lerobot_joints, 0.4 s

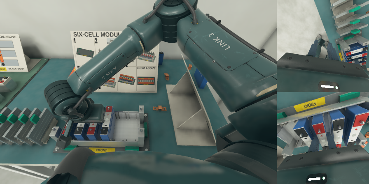R joints 103 4 -111 108 -96 76 129, 374 23 86, 24 -11 -96, 41 91 0, 27. L joints 119 74 -112 126 -80 90 -99, 349 302 179, 1 0 -100, 50 -87 0, 33. Torso joints 404. Base. Head -24 47. Camera 102 -32 491, 62 -27 -73, -40 -92 0
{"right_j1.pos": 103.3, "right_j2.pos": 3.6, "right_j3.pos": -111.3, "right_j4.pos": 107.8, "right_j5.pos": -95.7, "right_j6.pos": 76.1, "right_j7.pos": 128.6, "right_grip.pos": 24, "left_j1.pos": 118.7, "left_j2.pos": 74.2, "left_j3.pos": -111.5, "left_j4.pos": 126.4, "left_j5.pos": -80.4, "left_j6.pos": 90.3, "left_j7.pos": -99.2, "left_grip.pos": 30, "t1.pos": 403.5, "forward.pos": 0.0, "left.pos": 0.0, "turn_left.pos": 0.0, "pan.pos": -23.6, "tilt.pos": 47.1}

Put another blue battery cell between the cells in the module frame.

{"right_j1.pos": 103.3, "right_j2.pos": 3.6, "right_j3.pos": -111.3, "right_j4.pos": 107.8, "right_j5.pos": -95.7, "right_j6.pos": 76.1, "right_j7.pos": 128.6, "right_grip.pos": 38, "left_j1.pos": 118.7, "left_j2.pos": 74.2, "left_j3.pos": -111.5, "left_j4.pos": 126.4, "left_j5.pos": -80.4, "left_j6.pos": 90.3, "left_j7.pos": -99.3, "left_grip.pos": 30, "t1.pos": 403.6, "forward.pos": 0.0, "left.pos": 0.0, "turn_left.pos": 0.0, "pan.pos": -23.5, "tilt.pos": 47.1}
